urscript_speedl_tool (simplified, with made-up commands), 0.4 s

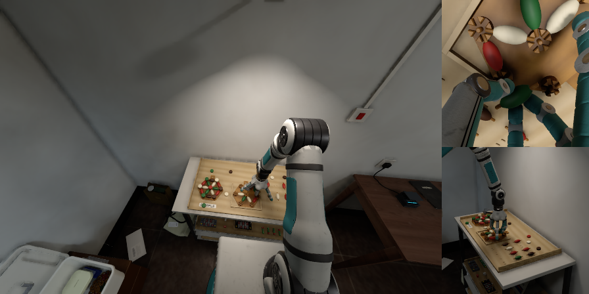R 233 878 472, 0 100 0, 33 0 94, 18, tips 0 -15 146, 92 -29 144, 10 14 146, -10 14 146, -97 -32 142. Base. Camera 954, 0 71 70, 100 0 0

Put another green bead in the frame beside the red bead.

speedl(in_tool([0.048, -0.043, 0.023, -0.01, 0.00, -0.49]), a=5)
rq_move(250)
set_thumb([0.000, 0.000, 0.000])
set_index([0.000, 0.000, 0.000])
set_middle([0.000, 0.000, 0.000])
set_ring([0.000, 0.000, 0.000])
set_little([0.000, 0.000, 0.000])
set_base([0.000, 0.000, 0.000])
